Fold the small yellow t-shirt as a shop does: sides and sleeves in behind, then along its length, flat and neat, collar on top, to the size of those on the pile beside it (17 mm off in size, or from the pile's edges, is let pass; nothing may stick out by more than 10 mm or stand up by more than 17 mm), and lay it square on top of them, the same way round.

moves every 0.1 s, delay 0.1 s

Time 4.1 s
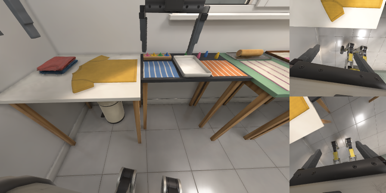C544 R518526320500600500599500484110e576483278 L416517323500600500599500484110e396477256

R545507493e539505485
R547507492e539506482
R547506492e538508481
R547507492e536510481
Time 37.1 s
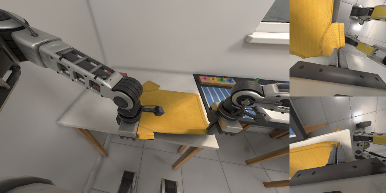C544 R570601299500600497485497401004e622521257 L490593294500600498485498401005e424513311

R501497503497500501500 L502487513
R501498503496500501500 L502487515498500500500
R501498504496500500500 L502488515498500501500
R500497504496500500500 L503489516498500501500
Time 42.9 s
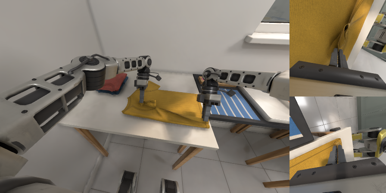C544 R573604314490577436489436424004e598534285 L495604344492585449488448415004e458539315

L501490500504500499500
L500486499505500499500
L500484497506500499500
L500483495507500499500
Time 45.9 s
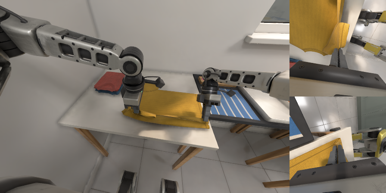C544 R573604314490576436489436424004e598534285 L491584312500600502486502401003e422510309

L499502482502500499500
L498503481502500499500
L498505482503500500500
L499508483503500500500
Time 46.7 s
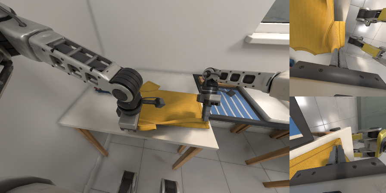C544 R573604314490576436489436424004e598534285 L490590298501600509486509401003e424511310

L499506495
hold
hold
hold
hold
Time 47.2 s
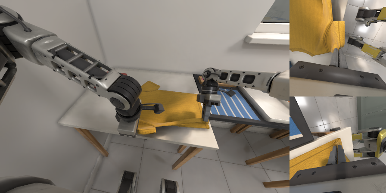C544 R573604314490576436489436424004e598534285 L490592296502600509485509402003e424512311

hold
L500500504
L501500508499500501500e499498500
L501501510497499501500e500497499
L501500511497500501500e499499499
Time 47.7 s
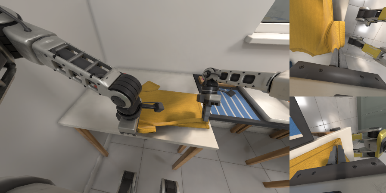C544 R573604314490577436489436424004e598534285 L490592298501600508485508401003e424511311

L500500512497500501500
L501500513496500500500
L501500514496500500500
L501500515496500501500
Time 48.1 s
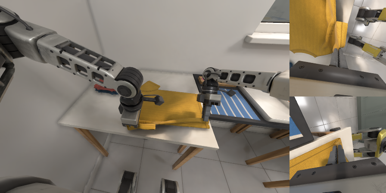C544 R573603314490577436489436424004e598533285 L491592304501600502485502401003e423513310

L501499515496500501500
L502499516495500501500
L501499517495500501500
L501499517495500501500
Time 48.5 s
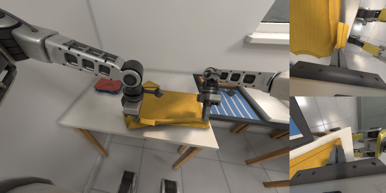C544 R573603314490577436489436424004e598533285 L491591311499600495485495401003e423515311

L502498518495500500500
L502498518495500501500
L501499518494500501500
L501500517494500501500
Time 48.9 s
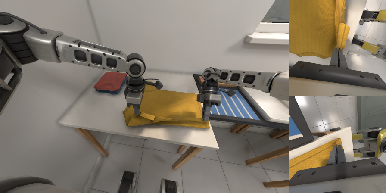C544 R573603314490577436489436424004e598533285 L492591318498599487485487402003e425517312

L502502518494500501500
L502504518493500501500e512505504
L501505518493500501500
L501506517493500501500
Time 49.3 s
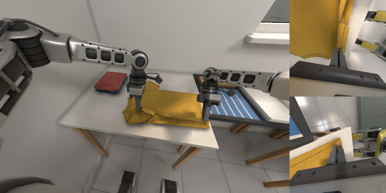C544 R573604314490577436489436424004e598533285 L492592326497597477486477404003e430520314

L502507516493500501500
L502507516493500501500
L502507516494500501500
L502507514494500501500
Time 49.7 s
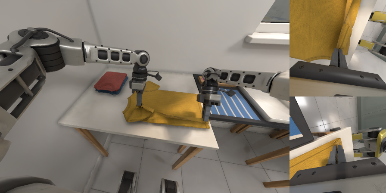C544 R573604314490577436489436424004e598534285 L493595333495594467486466407003e436525316

L502508513494500501500
L502508513494500501500
L502508512494500501500
L502508511495500501500
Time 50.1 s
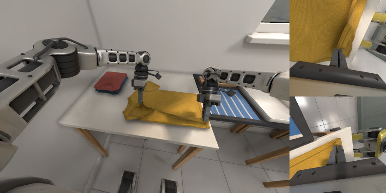C544 R573604314490577436489436424004e598534285 L494598339494591458487458410003e445531317

L501509509495500501500
L501509507495500501500
L501508506495500501500
L501507505496500501500
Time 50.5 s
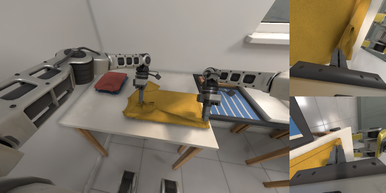C544 R573604314490577436489436424004e598534285 L494602342493587451487450414003e454537316

hold
hold
hold
hold
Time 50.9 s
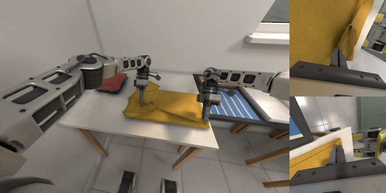C544 R573604314490577436489436424004e598534285 L495603343493586449488448415003e457538315

hold
L500500500
L500500500499500500500
hold
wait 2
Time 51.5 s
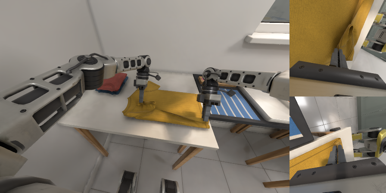C544 R573604314490577436489436424004e598534285 L495603343493585448488448416003e457539315

L500501501
L501501502501500500500
L502500502
L502500502501500500500
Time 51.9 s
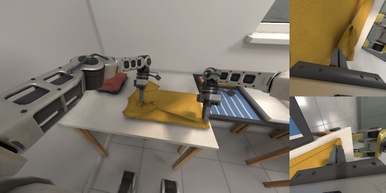C544 R573604314490577436489436424004e598534285 L495603344493586449488448415003e458539315

L502500502501500500500
L502501503501500500500
L501500503501500500500
L501500502501500500500
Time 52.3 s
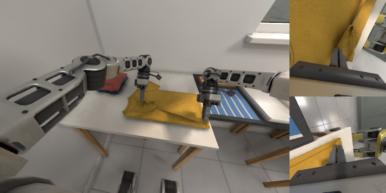C544 R573604314490577436489436424004e598534285 L496603345493586450487450414003e460539315

hold
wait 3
L501500500
L503500501
L504501501501500500500
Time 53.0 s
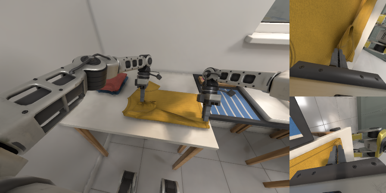C544 R573604314490577436489436424004e598534285 L496603346493587451487450414003e461539315

L504501501
L504500501
L505500501
L504500501501500500500
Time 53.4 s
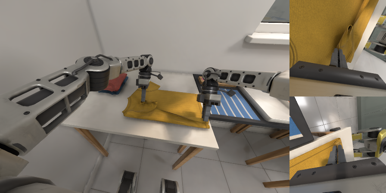C544 R573604314490577436489436424004e598534285 L498603346493587452488451414003e463540314

L504500501
hold
hold
hold
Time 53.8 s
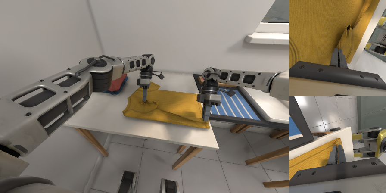C544 R573604314490577436489436424004e598534285 L499603346493588453488452413003e464540314

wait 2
R500500501500500500521 L500500501501500500527
R500499501 L500500502502500499500
R500499502 L501499502502500499500
R500499502 L501499503503500499500
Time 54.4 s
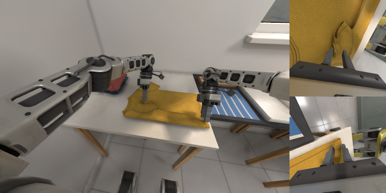C544 R573603314490577436489436424025e598534286 L499603347493589454487454412030e463539314

R500500502 L502499503503500500500
R501499502 L501499503503500500500
R501499502 L501499503503500500500
R500499502
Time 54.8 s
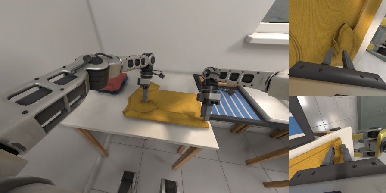C544 R573603315490576436489436424025e597534286 L500603348494591458487458410030e461537315

L500500501501500500500
hold
hold
R500500500504500499517 L502500501504500499530
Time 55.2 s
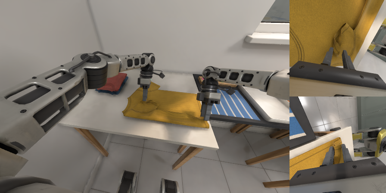C544 R573603316490576436489436424025e597534286 L500603349494591459487459410030e461537315

R500500500508500498500 L504500501507500499500e487488503
R500500500511500498500 L505500500509500498500
R500501500512500498500 L506500501510500498500
R501501501513500498500 L505501502511500498500
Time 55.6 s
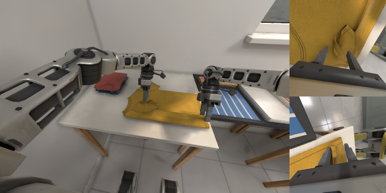C544 R573603316492584446487446417042e602530282 L502603349495595469486469406060e454533316

R501500501514500498500e515485486 L505501501511500498500
R500500500515500498500 L504502501512500498500
R500500500515500498500 L503502502513500498500
R500501501516500498500 L502503501512500498500
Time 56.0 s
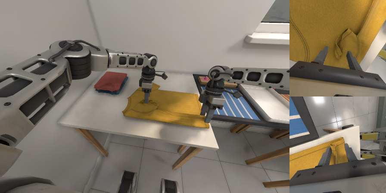C544 R573603316495594465486465407042e609524276 L504604349498599487485486402060e448528316

R500501501517500497500 L502504501511500498500e491491500
R501501501518500497500 L502505501510500498500e495491500
R501500503518500497500 L502504501510500498500
R501500504518500497500 L501503502508500499500
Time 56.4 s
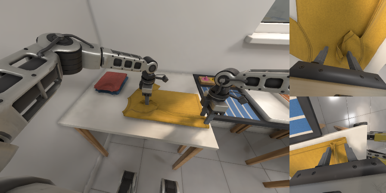C544 R573604316499600490485490402042e615522268 L505606350501600503485503401060e444525316

R500500504517500498500 L500501503505500499500
R501501505510500499500 L501500505503500500500
R501501506 L501500507
R501502507 L501501508
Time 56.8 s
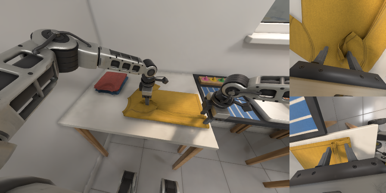C544 R573604318501600510485510402042e618521264 L505606352501599510485510402060e445524316

R501501508500500500500 L501501509
R501501509 L502500511
R501502510 L502500512
R502502510 L502500512
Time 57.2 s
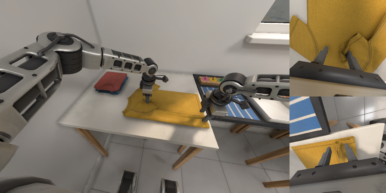C544 R574604322501600510485510402042e616522266 L505606356501599510485510402060e447526316

R502501511 L502500512
R502501512 L502499512
R502501512 L502500512
R501500512 L502500511
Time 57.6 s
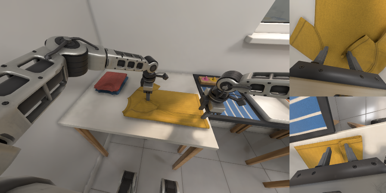C544 R575605327501600510485510402042e614523269 L506606361501599510485510402060e450528316

R501500512 L501500511
R502500512 L501499510
R502499512 L501498508501500500500
R503494513 L500494507503500499500
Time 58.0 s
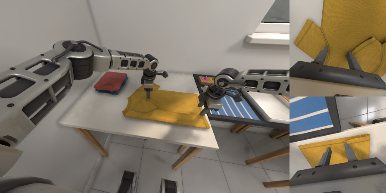C544 R575605332501600510485510402042e612523272 L507606365501599510485510402060e453530316

R503489513 L499489507504500499500
R502486514 L498485507504500500500
R502484514 L498483507503500500500e497487499
R503483513 L497482506503500499500
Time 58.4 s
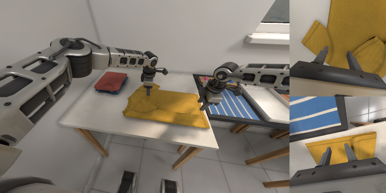C544 R576600338501600510485510402042e610522274 L506601368502599515485516402060e451526316

R503483512 L497482505503500499500
R502486511 L498484504502500500500
R502488510 L498487504502500500500
R501492506 L498492502
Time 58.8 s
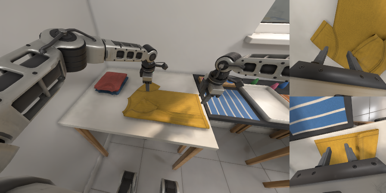C544 R577594343501600510485510402042e608520276 L505594371503598519485519403060e449522316

hold
hold
hold
R500500499
R500500497 L500501498 B502500500
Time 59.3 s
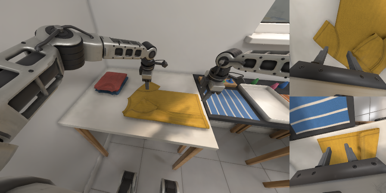C544 R577593344501600510485510402042e608520276 L505593371503598520485520403060e448522316

R500500496 L500500495 B504500500
R499501494 L499500494 B507500500
R498501491 L498500492 B509500500
R498500489e504494494 L498500490 B511500500
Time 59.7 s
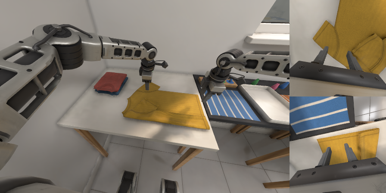C544 R577593342501600510485510402042e610520275 L505593369503598520485520403060e447521317

R498500488 L498500488 B512500500
R498500487 L498500486e493493499 B513500500
R498501486 L497500486e492491498 B514500500
R498500485 L498500485 B515500500
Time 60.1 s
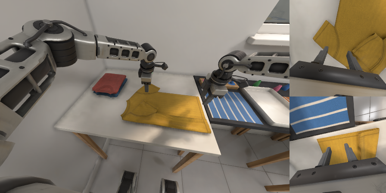C544 R576592336501600510485510402042e612518272 L504592363503598520485520403060e443518316

R497500484 L497500484 B516500500
R497500484 L497500484 B516500500
R497500484 L497501484 B516500500
R498500485 L498500485 B515500500
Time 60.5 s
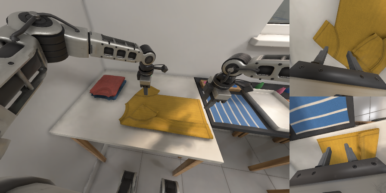C544 R575592329501599510485510402042e615517268 L503592356503598520485520403060e439516315

R498500486 L498500486 B514500500
R498500487 L498500487 B513500500
R497500488 L498500488 B512500500
R498500490 L498500490 B511500500
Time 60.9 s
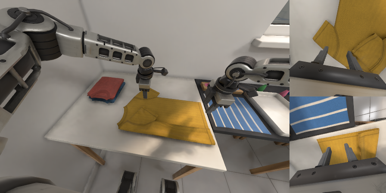C544 R574592323501599510485510402042e617517264 L502592351503598520485520403060e437514315

R499500491 L498500491 B509500500
R499500493 L499500493 B506500500
R499500495 L499500496 B504500500
hold
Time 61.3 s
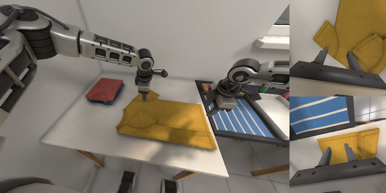C544 R573592320501600510485510402042e618517262 L501592347503598520485520403060e435514314

R499500502 L499500501 B501500499
L498500500500499500500 B500500497
R498500502500499500500 L497500500e500495499 B500500494
R497500502 L496500500e499496499 B500500491
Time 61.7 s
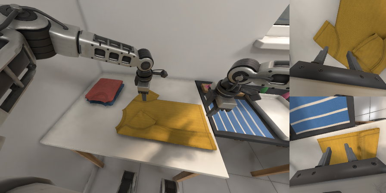C544 R573592320501600510485510402042e618517262 L500592347503598520486520403060e435513314

R496500503500499500500 L496500500500499500500 B500500488
R494500504500498500500 L493500500500498500500 B500500486
R492500506500498500500 L490500500500498500500 B500500484
R491500507500497500500 L488500500500497500500 B500500482
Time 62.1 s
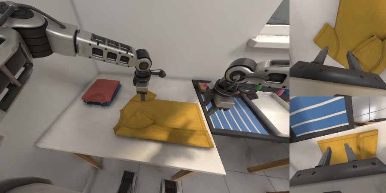C544 R571592322501600510488510401042e616517265 L498592347502598520488520403060e433512313

R489500508500497500500 L487500500500497500500 B500500480
R488500508500497500500 L485500500500497500500 B500500479
R487500509500496500500 L483500500500496500500 B500500478
R486500509500496500500e490498512 L482500499500496500500 B500500477
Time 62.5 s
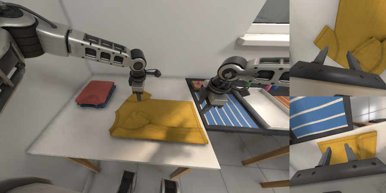C544 R566592325501600510492510401042e613517269 L492592347502598520493520402060e428512312

R484500509500496500500e488496513 L482500498500496500500 B500500476
R483500510500496500500 L481500498500496500500 B500500477
R483500510501495500500 L480500498500495500500 B500500477
R483500509500495500500 L480500498500495501500 B500500478
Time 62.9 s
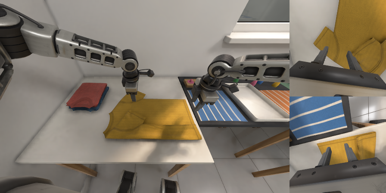C544 R559592329500600510499510400042e608516275 L484592346501598520499520402060e421512310

R483500509500496500500 L481500497500496501500 B500500479
R483500509500496500500 L482500497500496500500e486497493 B500500480
R484500508500496500500 L482500497499496500500e487497493 B500500482
R485500507500496500500 L483500497499496500500e488499494 B500500484
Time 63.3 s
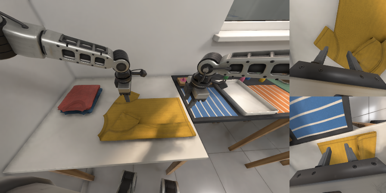C544 R552592333500600510505510401042e602517280 L476592345499598520505520402060e415511307

R486500506500496501500 L485500497500496500500e488499494 B500500486
R487500505501497501500 L486500497500497500500 B500500489
R489500505501497500500 L488500497500497500500 B500500492
R491500504 L490500498 B500500494
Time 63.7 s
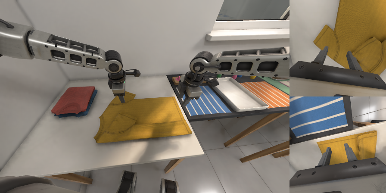C544 R546593335499599510510510401042e598517284 L469592344498598520510520402060e410511304

R493500503500498500500 L492500498500498500500
R495500502 L495500498
R496500502500499500500 L496500499500499500500
R497500501 L497500500
